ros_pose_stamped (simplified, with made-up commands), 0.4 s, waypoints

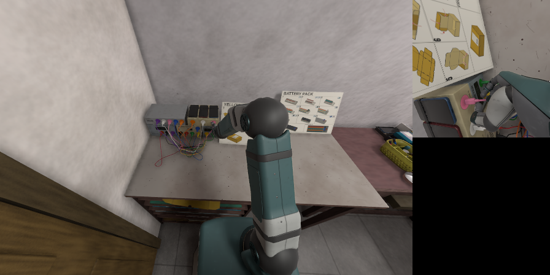R 681 162 146, 89 42 -17, -6 -26 -97, 8, tips 18 30 107, 18 63 108, 6 44 76. Base. Camera 20 176 757, 68 3 -74, 4 -100 0
pose: {position: {x: 0.6806, y: 0.1619, z: 0.1460}, orientation: {x: -0.684, y: 0.341, z: -0.400, w: 0.506}}
gripper: {position: 0.0081}
thumb: {thumb_x: 0.0177, thumb_y: 0.0304, thumb_z: 0.1068}
index: {index_x: 0.0177, index_y: 0.0634, index_z: 0.1081}
middle: {middle_x: 0.0058, middle_y: 0.0436, middle_z: 0.0756}
base: {forward: 0.0000, left: 0.0000, turn_left: 0.000}

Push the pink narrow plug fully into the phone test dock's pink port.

pose: {position: {x: 0.6305, y: 0.1812, z: 0.1680}, orientation: {x: -0.809, y: 0.185, z: -0.330, w: 0.451}}
gripper: {position: 0.0128}
thumb: {thumb_x: 0.0178, thumb_y: 0.0271, thumb_z: 0.1067}
index: {index_x: 0.0177, index_y: 0.0663, index_z: 0.1081}
middle: {middle_x: 0.0058, middle_y: 0.0441, middle_z: 0.0750}
base: {forward: 0.0001, left: 0.0000, turn_left: 0.000}
